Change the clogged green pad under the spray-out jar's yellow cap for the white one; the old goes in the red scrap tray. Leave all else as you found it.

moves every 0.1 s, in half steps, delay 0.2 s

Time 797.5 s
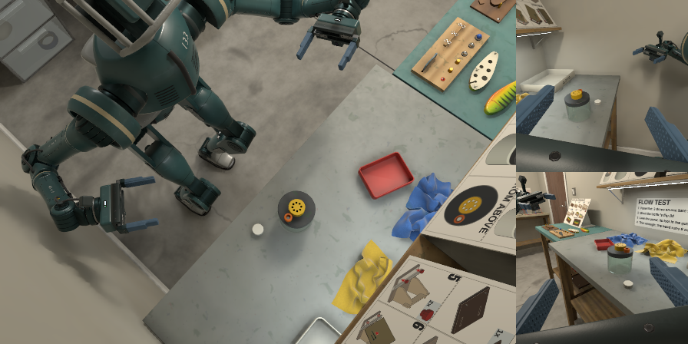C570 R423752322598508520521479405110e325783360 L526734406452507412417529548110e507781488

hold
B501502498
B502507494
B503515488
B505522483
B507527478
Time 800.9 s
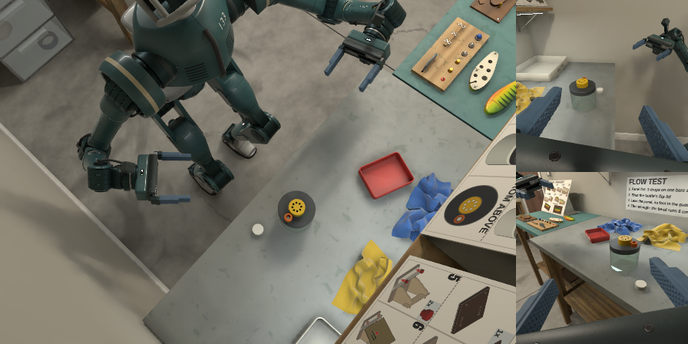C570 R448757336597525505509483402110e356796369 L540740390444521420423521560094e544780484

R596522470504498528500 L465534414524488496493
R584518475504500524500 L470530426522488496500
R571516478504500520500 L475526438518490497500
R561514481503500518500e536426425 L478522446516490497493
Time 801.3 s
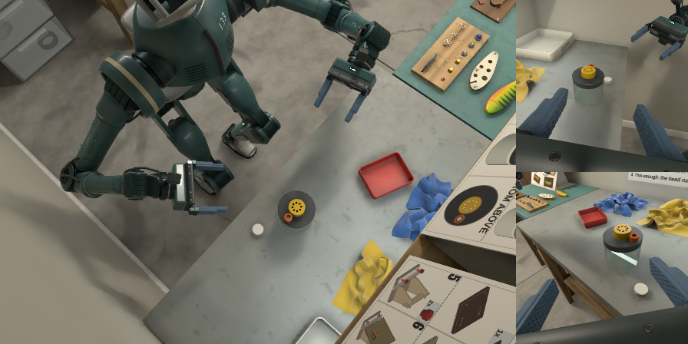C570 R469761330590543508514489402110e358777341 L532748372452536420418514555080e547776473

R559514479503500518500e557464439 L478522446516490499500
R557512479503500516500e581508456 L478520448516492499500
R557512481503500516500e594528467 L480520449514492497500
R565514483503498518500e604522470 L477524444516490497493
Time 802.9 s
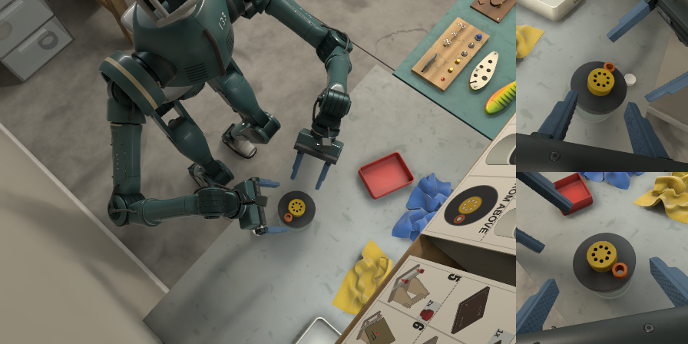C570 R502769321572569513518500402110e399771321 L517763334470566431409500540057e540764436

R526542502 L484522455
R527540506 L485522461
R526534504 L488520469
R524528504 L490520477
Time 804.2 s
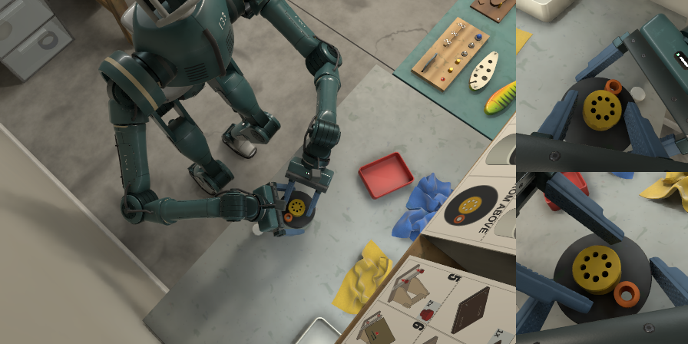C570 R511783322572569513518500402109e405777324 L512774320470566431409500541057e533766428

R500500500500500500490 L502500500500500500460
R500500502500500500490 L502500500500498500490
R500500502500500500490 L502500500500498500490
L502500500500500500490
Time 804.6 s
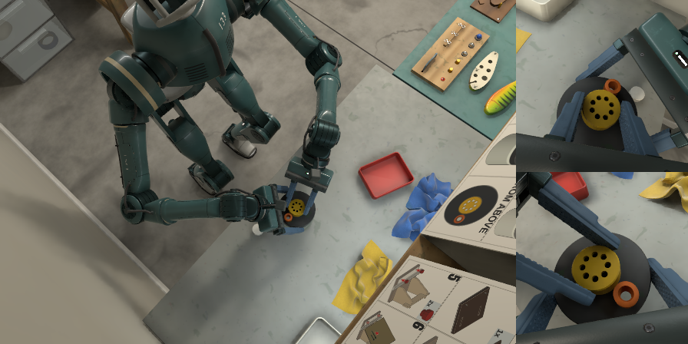C570 R511783322572569513518500402101e405777324 L511774320469566432409500541042e533766428

hold
hold
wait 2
L502486500
L502472500
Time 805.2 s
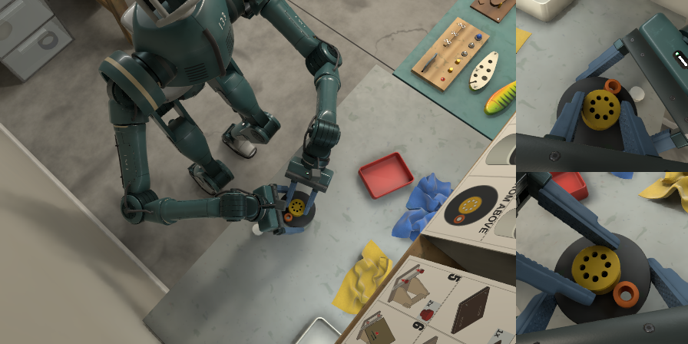C570 R511783322572569513518500402101e405777324 L511774320469566432409500541042e533766428

R500500500 L502464502
R500500500500500500514 L503466508
L512470525
L519476543
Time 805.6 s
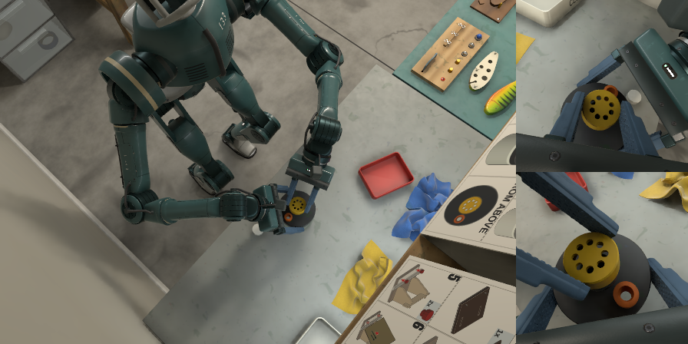C570 R512783322572568513518500402107e405777324 L512767321470566431409500540042e534762427

L524480556
R500498500 L525484562
R502484500 L522488550e521510536
R502468500 L515492535e512508523
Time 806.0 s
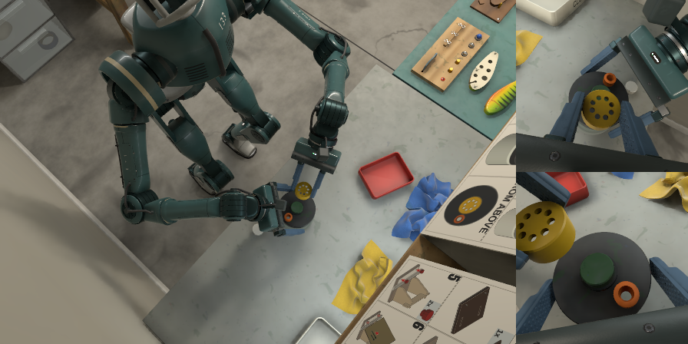C570 R512783322572568513518500402110e405777324 L517763332470566431408500540042e540763436

R504462500 L507496517
R504464502500500500460
R502476502500500502460
R502486502500500500460
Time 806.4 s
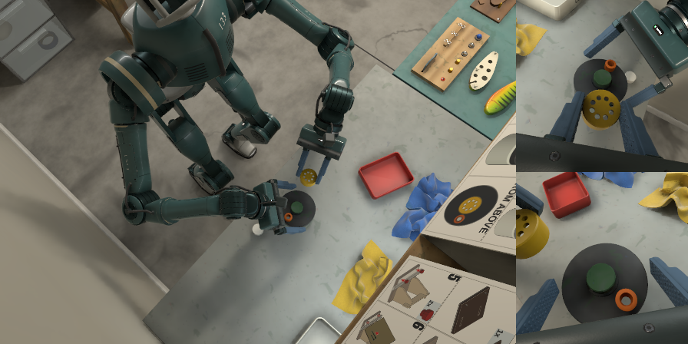C570 R512776322572569513518500402110e407774323 L519761337470566431409500540042e542764439

R502494500500500500460
R500498500500500500460
R500500500500500500466
hold
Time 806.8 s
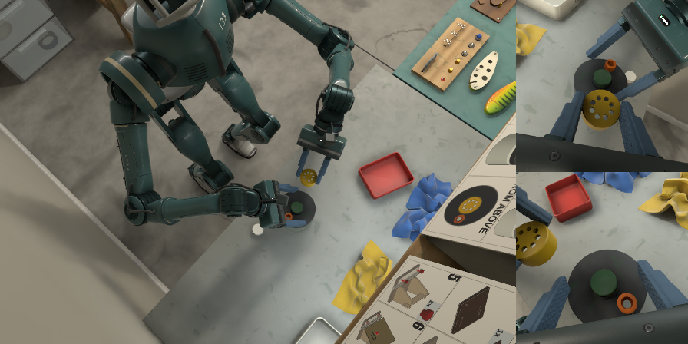C570 R512774322571569513518500402074e408774322 L519762337470566431409500541042e542764439

hold
hold
hold
R500502500
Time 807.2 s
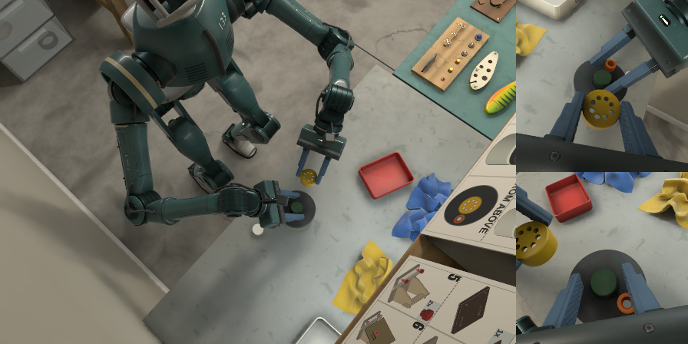C570 R512774322571569513518500402049e408774322 L519762337470566431409500541042e542764439

R498502500500500500460
R498502500500500500460
R500500500500500500460
R500500500500500500463
hold
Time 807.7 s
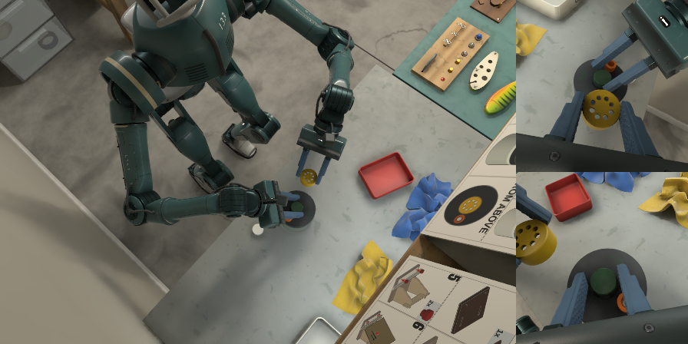C570 R512775322571569513518500402031e408774322 L519762337470566431409500541042e542764439

R500500500
R500498500
R500490500
R500480500
R500470500
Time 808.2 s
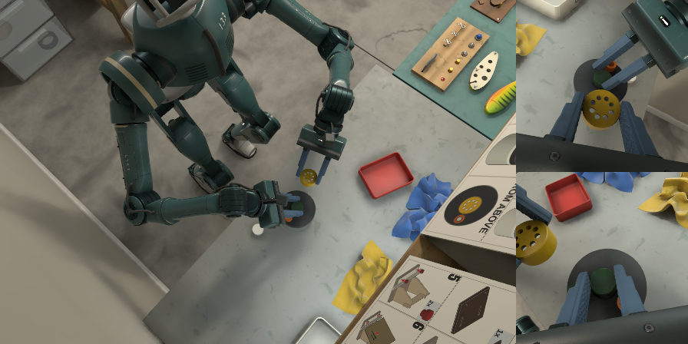C570 R512774322571569513518500402030e408773322 L519762337470566431409500541042e542764439

R500468500
R500480500
hold
hold
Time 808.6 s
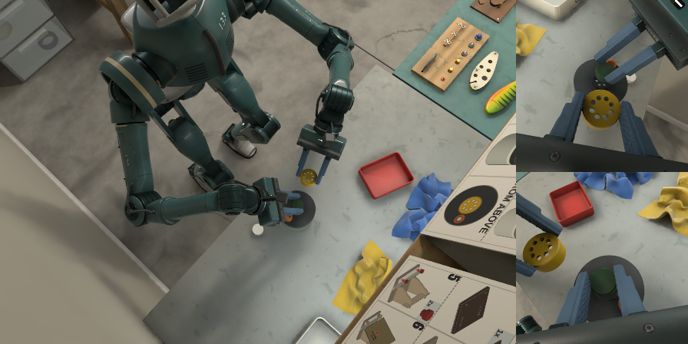C570 R512768322571569513518500402030e410771321 L519762337470566431409500541042e542764439

R519498509500502500500 L513500513500498500500
R542498519500506498500 L528500528500494500500
R567500531500510498500 L546500547500490500500
R583502538500514496500 L557500560500488500500
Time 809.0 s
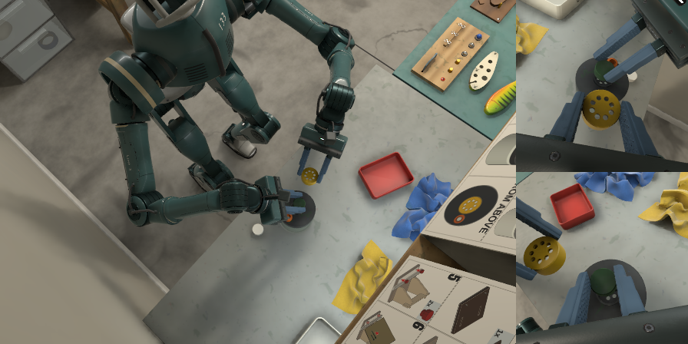C570 R516768324572569512516500401030e414771322 L522762340471566431408500538042e543765442

R592506543498514496500 L563500567500486500500
R596510547498516496500 L568500571502486500500
R596518547500516496500 L570500573502486500500
R596522545500516496500 L570500573500486500500
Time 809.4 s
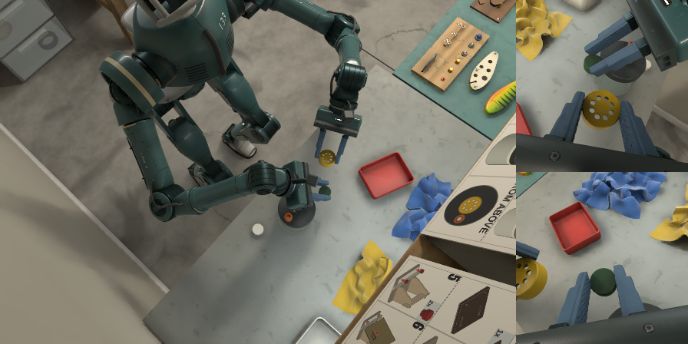C570 R536769333574567504505500400029e431771326 L535761354479566428404500529042e549766457

R596524545500516496500e578504552 L570500573500486500500e508506572
R596524545500516496500 L568500573500486500500
R596528545500516496500 L563500567500486500500
R591530541498514496500 L559500560502488500500
